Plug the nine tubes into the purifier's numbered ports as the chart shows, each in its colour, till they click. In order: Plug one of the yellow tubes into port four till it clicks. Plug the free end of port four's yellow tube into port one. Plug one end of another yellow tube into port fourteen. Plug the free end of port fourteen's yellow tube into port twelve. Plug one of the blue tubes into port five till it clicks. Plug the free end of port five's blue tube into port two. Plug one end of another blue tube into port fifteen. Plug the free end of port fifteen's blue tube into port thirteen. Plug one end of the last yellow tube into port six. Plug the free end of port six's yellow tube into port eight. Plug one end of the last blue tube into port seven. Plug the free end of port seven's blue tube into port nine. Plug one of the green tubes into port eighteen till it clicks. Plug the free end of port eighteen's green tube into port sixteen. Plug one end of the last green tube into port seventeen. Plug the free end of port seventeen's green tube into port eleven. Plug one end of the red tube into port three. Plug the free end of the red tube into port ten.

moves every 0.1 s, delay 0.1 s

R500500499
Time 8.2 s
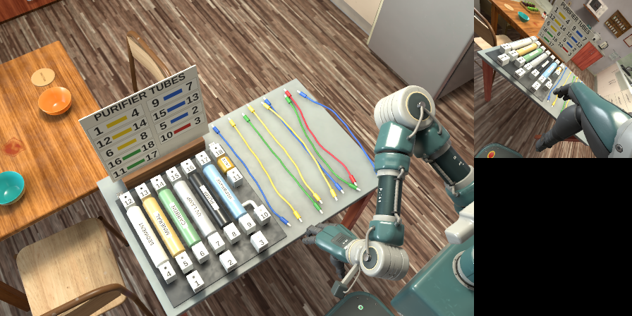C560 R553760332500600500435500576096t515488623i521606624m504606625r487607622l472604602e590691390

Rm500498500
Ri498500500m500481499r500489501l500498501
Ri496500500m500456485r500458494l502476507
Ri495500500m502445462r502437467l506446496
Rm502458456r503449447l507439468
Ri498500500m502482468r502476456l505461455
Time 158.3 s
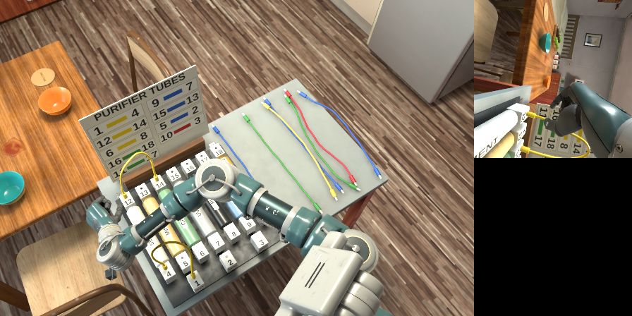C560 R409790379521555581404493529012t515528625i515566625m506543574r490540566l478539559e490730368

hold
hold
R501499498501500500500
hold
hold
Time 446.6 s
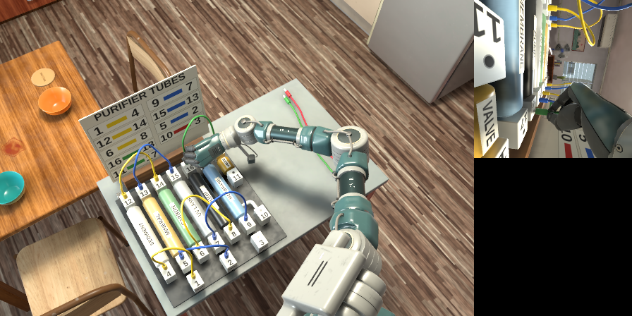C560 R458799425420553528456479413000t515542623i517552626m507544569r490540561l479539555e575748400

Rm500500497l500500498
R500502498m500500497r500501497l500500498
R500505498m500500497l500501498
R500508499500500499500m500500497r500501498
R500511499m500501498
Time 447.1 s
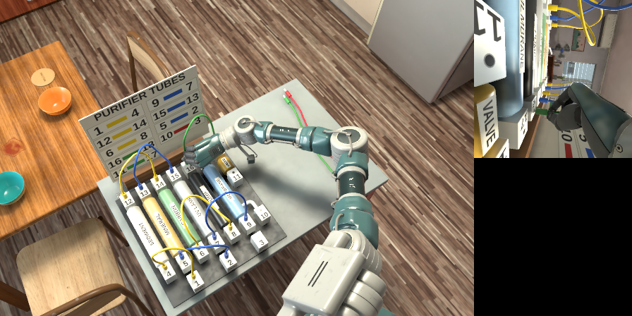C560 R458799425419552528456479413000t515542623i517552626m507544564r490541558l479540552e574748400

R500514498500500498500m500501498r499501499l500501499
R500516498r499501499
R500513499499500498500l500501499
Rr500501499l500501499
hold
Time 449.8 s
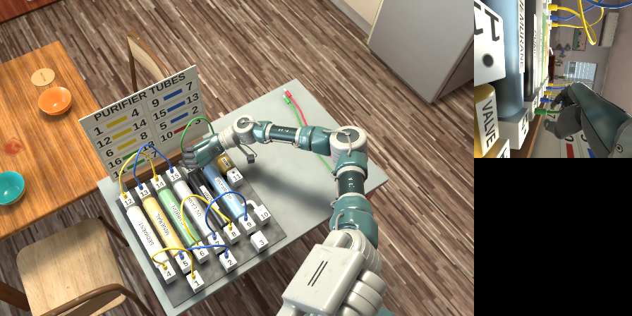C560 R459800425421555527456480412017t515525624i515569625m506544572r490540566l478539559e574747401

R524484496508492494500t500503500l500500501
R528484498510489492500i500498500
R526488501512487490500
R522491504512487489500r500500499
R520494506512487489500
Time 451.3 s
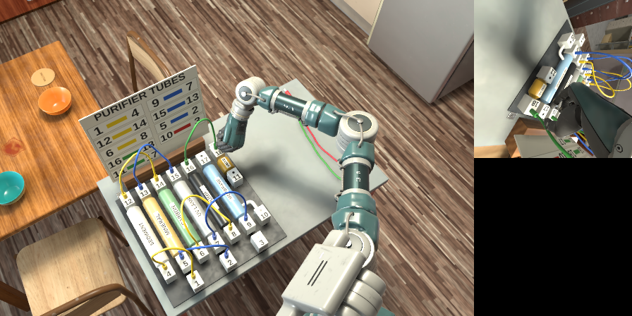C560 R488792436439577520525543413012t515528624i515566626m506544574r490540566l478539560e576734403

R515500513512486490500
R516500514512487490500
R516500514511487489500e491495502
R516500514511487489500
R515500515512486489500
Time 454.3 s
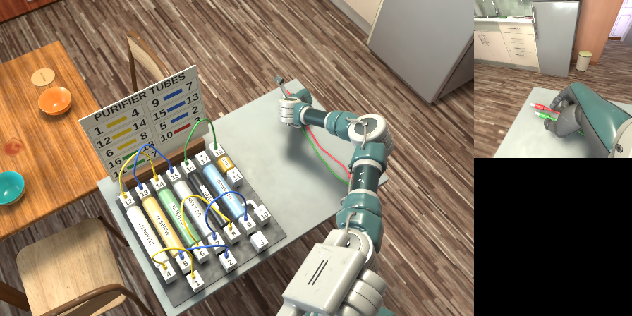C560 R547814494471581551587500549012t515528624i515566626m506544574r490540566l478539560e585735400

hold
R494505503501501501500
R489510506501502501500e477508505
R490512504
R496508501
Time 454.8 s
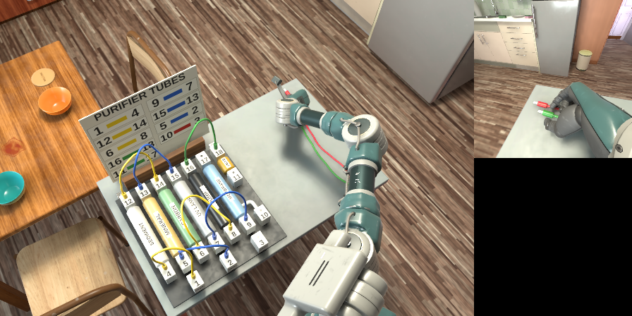C560 R544817496471581552588500548012t515528624i515566626m506544574r490540566l478539560e580737402

R503505499
R505501500
R507499502
R507499502
R502499500
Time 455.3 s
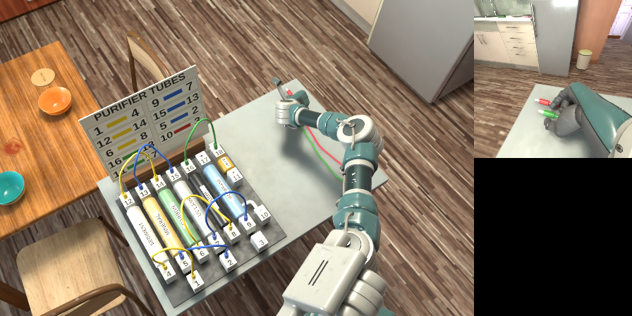C560 R546819497472581552588500548012t515528624i515566626m506544574r490540566l478539560e579737402

R497499497
R495501496
R497504497
R500504498
hold
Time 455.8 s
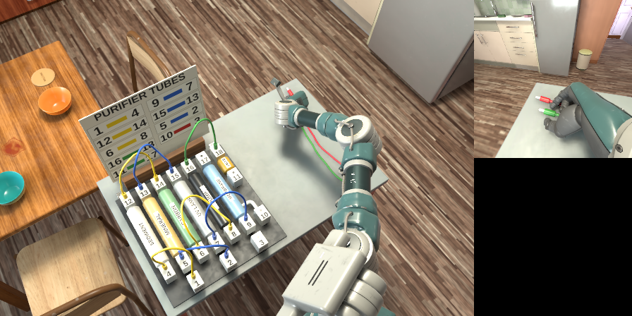C560 R545820497471580552588500548012t516528624i516566626m506544574r490540566l478539560e578738402

hold
Ri499500500
hold
Rt499500501
Rt498500501
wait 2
R500501499t498506500i500495500
Rt499507500
Ri501494500
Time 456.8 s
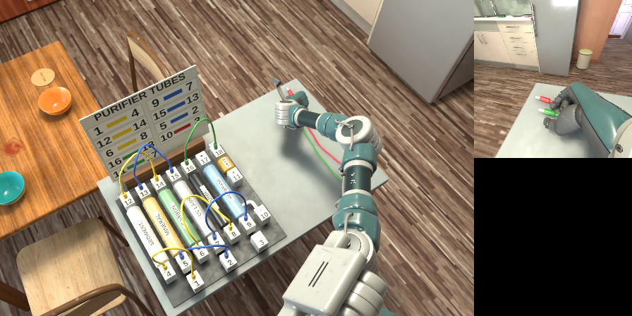C560 R545820496471580552588501548007t516531625i515563626m506544574r490540566l478539560e578738402

Rt499509497i501493498l501500499
Rt500517494i503485495m500500497r500500497l501501498
R502500498t500517494i502485495l501501497
Rt499510497i501491497m500500497r500500497
R501499498t499513496i501488496m500500497r500500497l501500497
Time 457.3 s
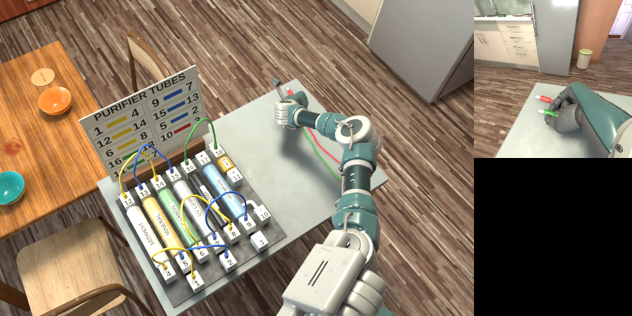C560 R545820497471580552588500548000t517536624i516558625m506544571r490540563l479540557e578738402

R500498499t499512496i502490496m500500497r500500497
R497497501t499511497i501492497m500500497r500500497l500500498
R489497507500499500500t499507498i501495498m500500497r500500497l500500498
R480497513500498500500t500504499i500498500m500500497r500501498
R475498516500497500500t501504499l500501499
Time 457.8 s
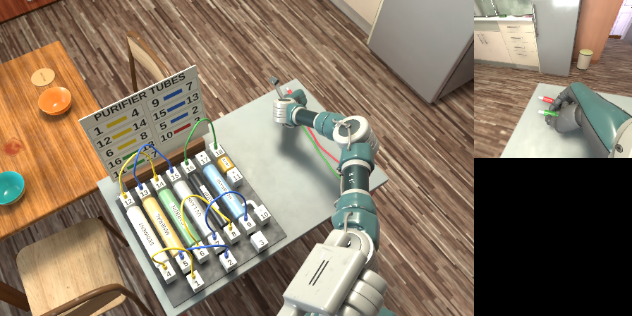C560 R541819500471581551587500549001t515535624i516559625m506544567r490540559l479540554e574740402

R475498517500497500500i500496499m500499500r499501500l500501500
R475498517500497500500r499501501
R476498517
R481499512501499500500t501503499i500498499m500500502r500500502l500499501
R489499506l500499502
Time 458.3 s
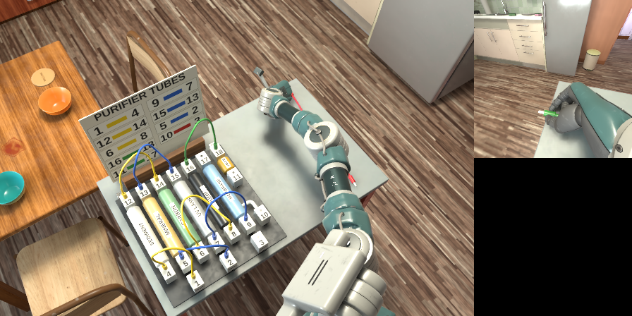C560 R528820509469581550585501553001t516535624i516559625m506543567r490541560l478541554e555747402

R496499501t500502500i500499500m500500503r500500502
hold
Rt500501500i500499500m500500499r500500499l500500499
R501499496t500499500i500500499
Ri500501500
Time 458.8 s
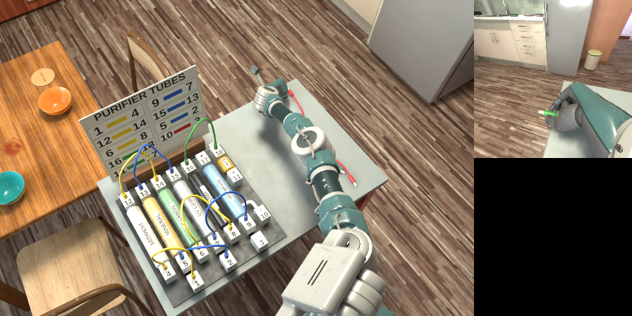C560 R527820510469581550585500553002t516535625i516559625m506544568r490541561l478540555e551749401

Rt500498500i500502500
Rt500497499i500503500
hold
Rt500497500m500500502r500500502l501500501
Rm500499503l501499502
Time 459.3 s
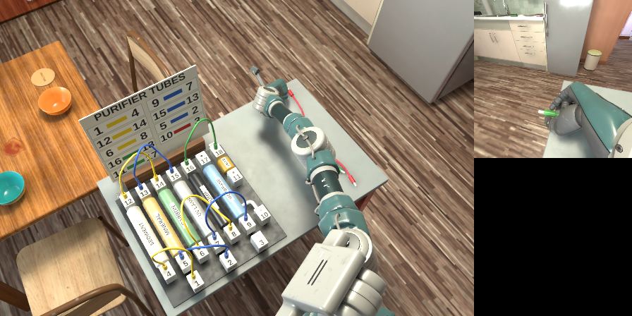C560 R527820510469581550585500553007t516531624i516562625m507544568r490541560l478540555e551750401

Rm500499504r500501503l501499503
R501499497r500500502
Rm500500502r500500502l500500502
Rm500501502r500500502l500500502
R501498496t499501500i499500500r500500502
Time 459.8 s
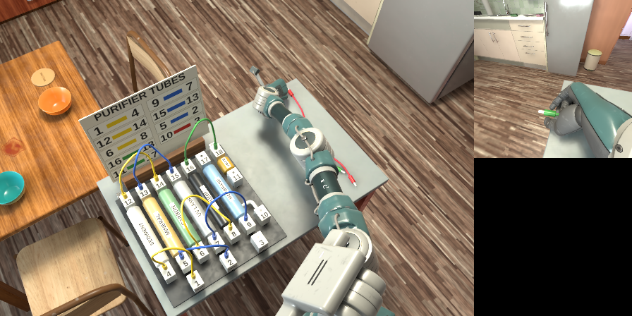C560 R527820510469581550585500553008t515530625i516563625m507543573r490541565l479539559e550750400

hold
Rm500500501r500499501
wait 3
Rt500501500i500499500
R502497495t501506498i501496499
Rt500503500i500499500
Rt500505500i500496500
hold
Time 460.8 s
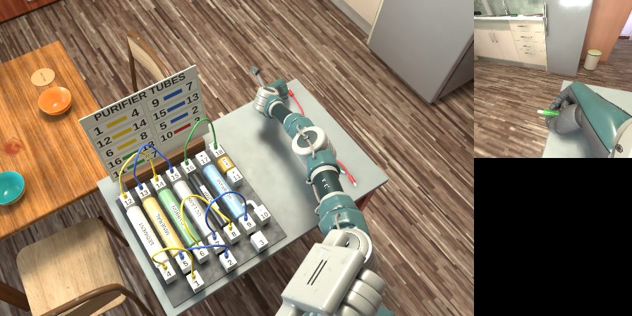C560 R528820510469581550585500552003t515534624i516561625m507543574r490540566l479539559e552749401

R500498497t500504500i500496500
Rt501507498i501494498
Rt502516494i503485494m500500497r500500497l501501498
Rt503525489i505477489
Rm500500497r500500497l501501497
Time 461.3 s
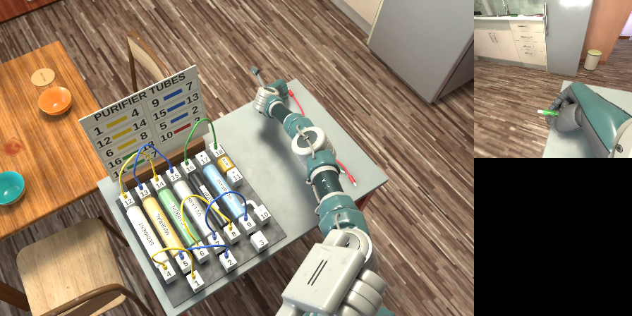C560 R528820510469581550585500553000t515537624i516559625m507543573r490540564l479539558e551750401

Ri505477490m500500497r500500497
Rm500500497r500500497l500500498
Rm500500497r500500497l500500498
hold
Rm500500497r500501497l500501498
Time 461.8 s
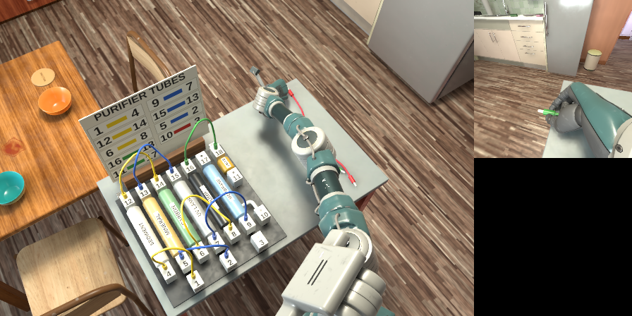C560 R527820510469581550585500553000t515537624i516559625m507544567r490540559l479540554e551750401

hold
R501497496
R500492492500502503500m500500497r500501498l500501498
R499486488499504507500
R497481483498507513500
R493480480497508516500m500501499r499501499
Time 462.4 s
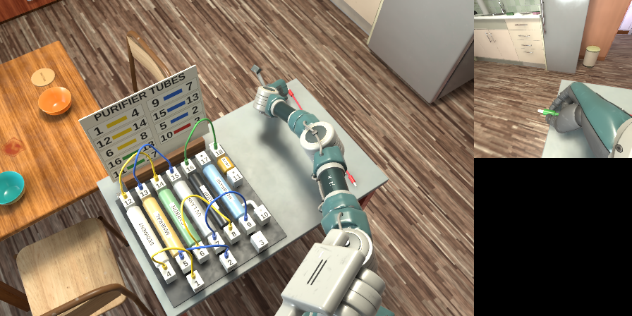C560 R527816507464578551587509548000t515537624i516559625m507544564r490542557l478542551e560744403

R491481478497509518500
R489481478496509518500
R489482478495509518500
R489481477494509518500
R489482477493509518500
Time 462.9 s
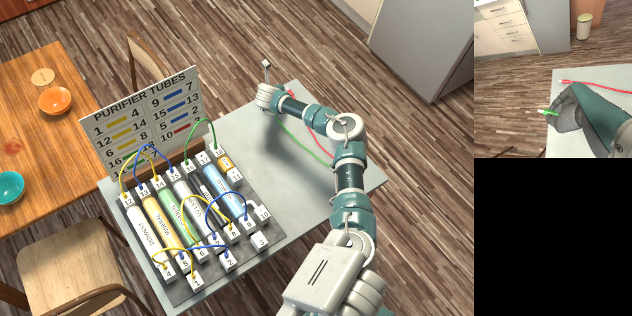C560 R521807496450568553587539532000t515537624i516559625m507545563r490542556l478542551e573736403

R488482477492508518500
R488482477492507517500
R488482477491507517500
R488482477490507517500
R487483476490507517500
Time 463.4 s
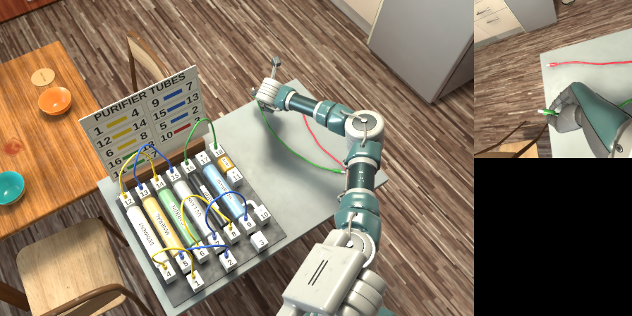C560 R514798485438559551574567512000t515537624i516559625m507545563r490542556l478542551e582732402

R487482476490507517500
R487483476489507516500
R487483477488507516500
R486483477488506515500
R487483477487506515500
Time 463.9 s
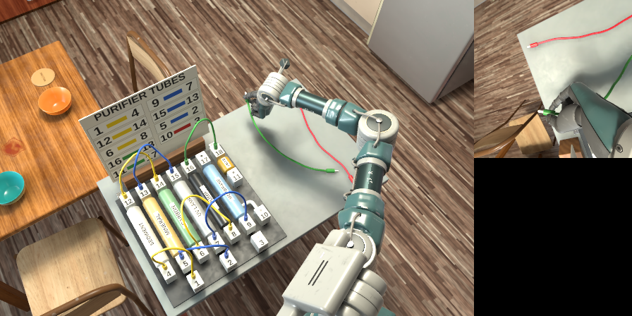C560 R507789474429550549552585490000t515537624i516559625m507545563r490542556l478542551e589729400

R487484477487506515500
R488485477486506514500
R487485478486506514500
R486486478486507514500
R487487478486507513500
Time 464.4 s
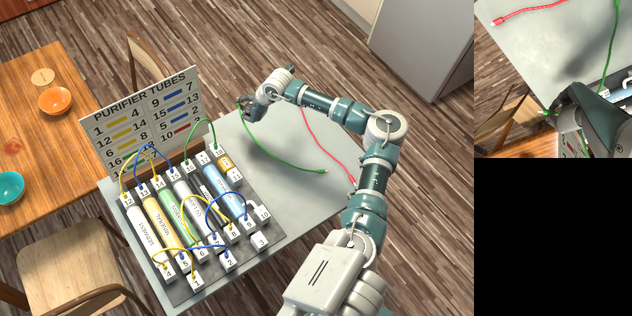C560 R500781463423543547528589464000t515537624i516559625m507545563r490542556l478542551e592728398

R488487478485507512500
R487487478484506512500
R487489478484507512500
R488490479484507511500
R488491480484507511500
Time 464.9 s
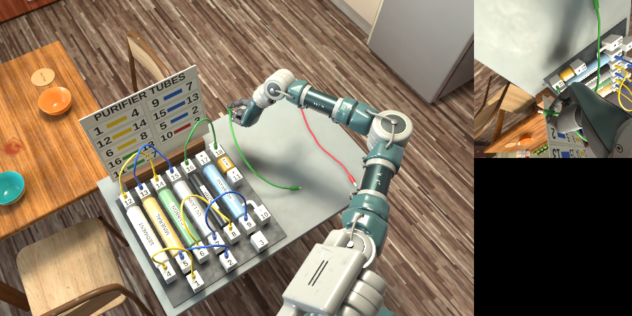C560 R493776453420539546504579439000t515537624i516559625m507545563r490542556l478542551e594727397

R488491480484508510500
R488493480484508510500
R488493480484508509500
R488495482484509509500
R488496482484509508500
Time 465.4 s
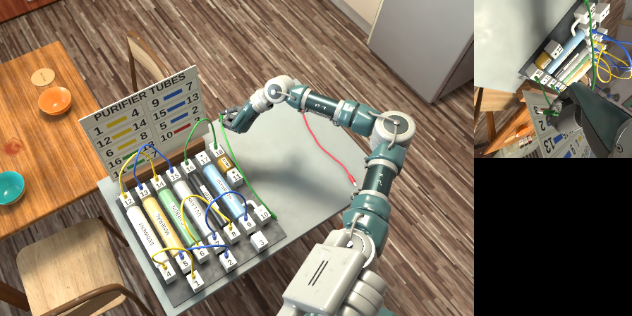C560 R487772444420539546482557420000t515537624i516559625m507545563r490542556l478542551e596727397

R489498482483509508500
R489499483483510508500
R489501484484511507500
R490503485484511506500
R489505485484511506500
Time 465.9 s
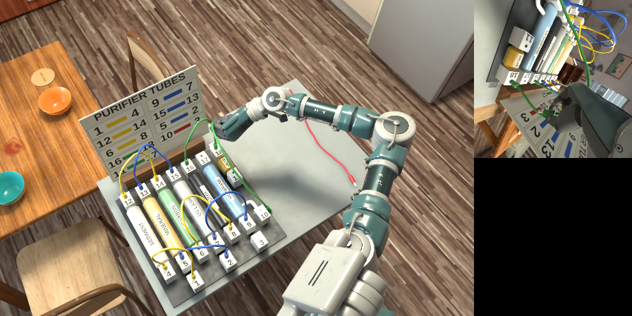C560 R482773437424543548463532413000t515537624i516559625m507545563r490542556l478542551e596727397

R489507486484511506500
R489510487484511505500
R489513489484512505500
R489518490484513504500
R489522492485513503500
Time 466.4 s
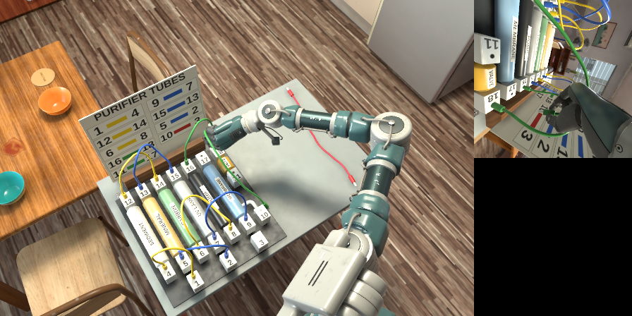C560 R476778431429550550443503418000t515537624i516559625m507545563r490542556l478542551e595728397

R488529495486513503500
R487535498487512503500e482512507
R489537501490510501500e481513506
R492529503494506501500e484515504
R497518501497503500500
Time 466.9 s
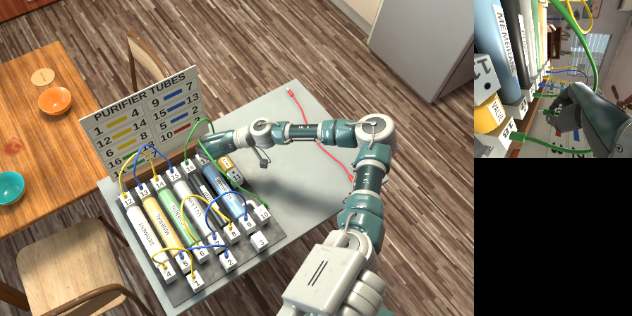C560 R470796431438559551428483432000t515537624i516559625m507545563r490542556l478542551e587735400

hold
R500498499
hold
hold
hold
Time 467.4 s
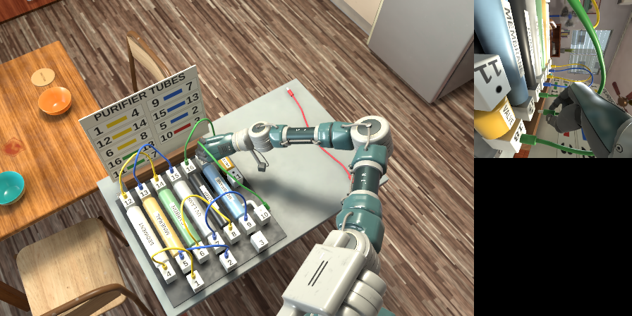C560 R470798431438560552428483433000t515537624i516559625m507545563r490542556l478542551e586736400

hold
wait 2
R502503498501500498500
R503507497501500496500
R502508497501500496500
R501506498
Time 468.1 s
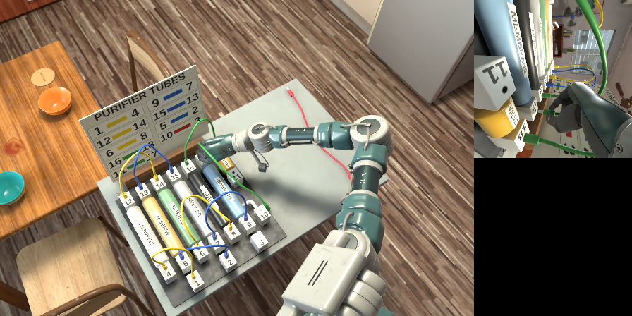C560 R471800431441561552427486433000t515537624i516559625m507545563r490542556l478542551e586735400

R500505499
R501505499
hold
hold
R500501499
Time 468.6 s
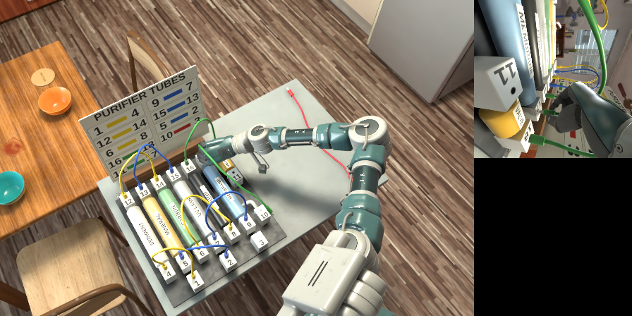C560 R471802431441561552427487433000t514538624i516559625m507545563r490542556l478542551e585736400

hold
hold
hold
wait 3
R501503500500500501500
R502506500499500501500
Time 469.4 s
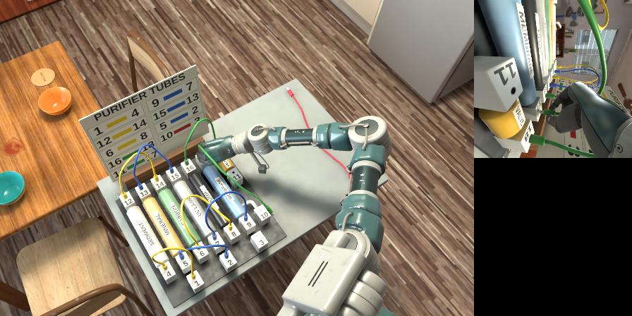C560 R471802431440561552427486433000t514538624i516559625m507545563r490542556l478542551e585737400

R503509501499500501500
R503509502498500502500
R504510502
R504512503499501501500
R504514503499501501500
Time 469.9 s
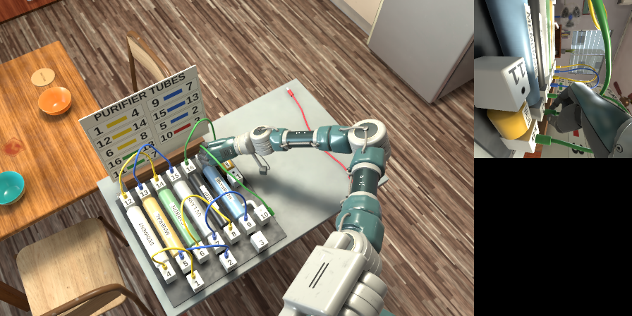C560 R472805432438560550428482433000t512539623i515561625m507545563r490542556l478542551e585739400

R505515503498500501500
R504512503
hold
hold
hold
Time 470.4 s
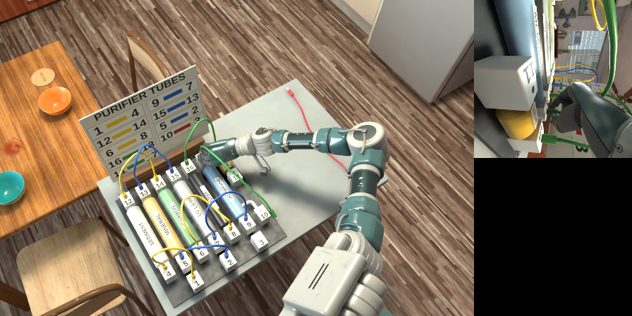C560 R472806432436559549429478433000t510542622i515563626m507545563r490542556l478542551e585741400

hold
R501502500
R500496499
R499496499
R500497499
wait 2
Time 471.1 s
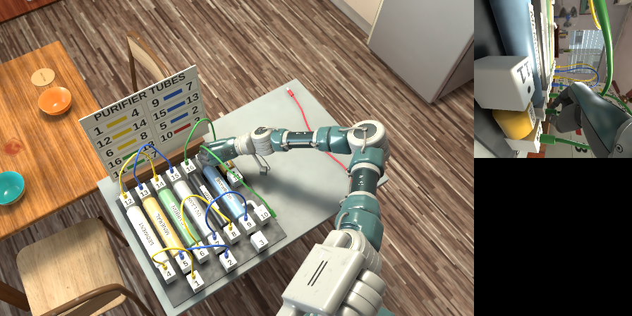C560 R472806432437560549428479434000t512541622i516562626m507545563r490542556l478542551e585740400

hold
R501499499t505517493i504476490r500501500
Rt504505498i502487495m499500502r500499504l501499503
R501500499t503491501i500500499m499499506r500498508l501497505
Rt503486502i499506500m499499510r500498508l500498504
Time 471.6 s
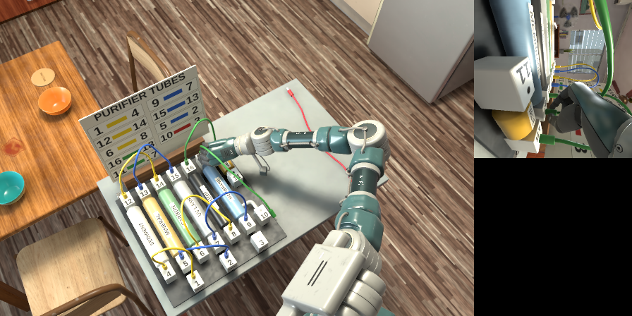C560 R471806432437560549428480433000t513538623i516562625m506544565r490541560l479540554e585740400

Rt503486502i499506500r500499504l500499503
R502499498t500494501i499503500m500500505r500500504l500500503
R507496493m500500502r500500504l501500502
R515493488i500498500r500500504l501500502
R526489490r500500501l501500502
